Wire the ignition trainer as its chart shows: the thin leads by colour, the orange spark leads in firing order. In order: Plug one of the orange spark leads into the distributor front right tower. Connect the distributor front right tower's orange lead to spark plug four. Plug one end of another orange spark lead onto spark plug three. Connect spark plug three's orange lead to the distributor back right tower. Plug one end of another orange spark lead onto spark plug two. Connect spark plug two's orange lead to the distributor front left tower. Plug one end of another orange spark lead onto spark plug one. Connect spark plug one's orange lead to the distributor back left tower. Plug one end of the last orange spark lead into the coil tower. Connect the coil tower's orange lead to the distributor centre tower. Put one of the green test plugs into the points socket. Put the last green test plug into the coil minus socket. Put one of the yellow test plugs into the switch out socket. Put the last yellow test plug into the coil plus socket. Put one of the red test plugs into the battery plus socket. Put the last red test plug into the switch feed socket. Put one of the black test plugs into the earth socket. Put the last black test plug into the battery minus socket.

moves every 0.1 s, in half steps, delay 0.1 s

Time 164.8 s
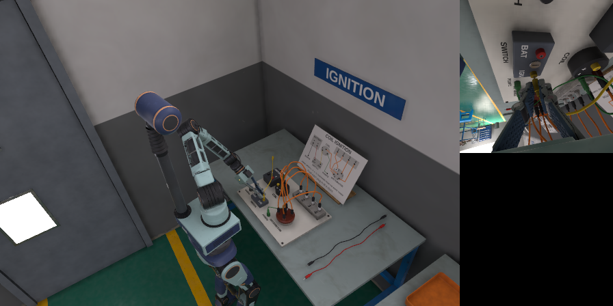C540 R496855571556570456563498578011e414732582

hold
R500508500
R500508500500500500500
R500510500
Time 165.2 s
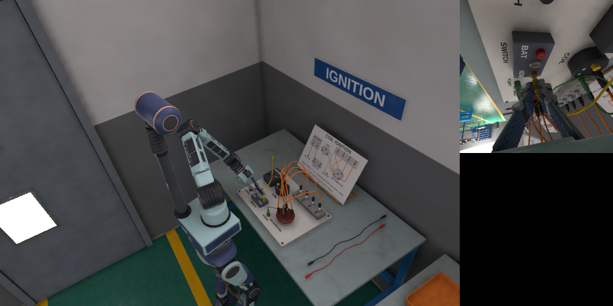C540 R496856571557570456563498578011e413732582

R500510500500500500500
R502512499500500500500
R502512499500500500500
R502514499499500498500
